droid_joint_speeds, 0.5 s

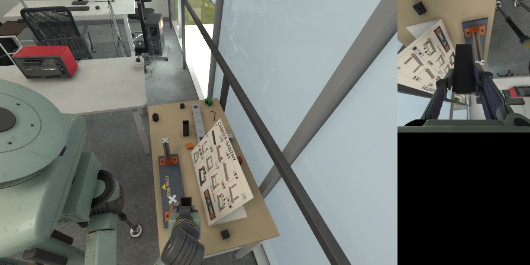R joints 88 86 -45 117 137 -103 -35, 517 -91 288, 7 61 -79, -99 12 0, 38. Torso joints 619. Base. Camera 506 -305 939, 12 64 -76, 99 -14 4

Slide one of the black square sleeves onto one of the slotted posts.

[-0.07, 0.01, 0.09, 0.23, 0.24, 0.13, 0.06, 0.76, 0.000, 0.000, 0.000, 0.000]
